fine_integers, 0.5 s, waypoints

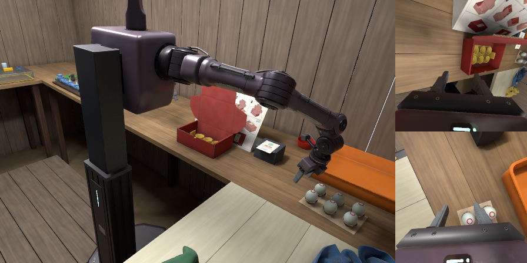R 389 -593 108, 19 30 -93, 93 -35 8, 60. L 446 212 200, 0 -50 -87, 1 -87 50, 60. Base. Camera -550 -802 698, 70 57 -44, 65 -76 6
38870,-59266,10764,-24231,-16956,-5046,6035,44576,21207,20042,26184,123,-21,6039,0,0,0

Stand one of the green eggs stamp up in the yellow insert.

39242,-64124,8513,-23737,-17675,-4952,6035,44696,21398,19949,26178,124,-33,6039,-3,16,1
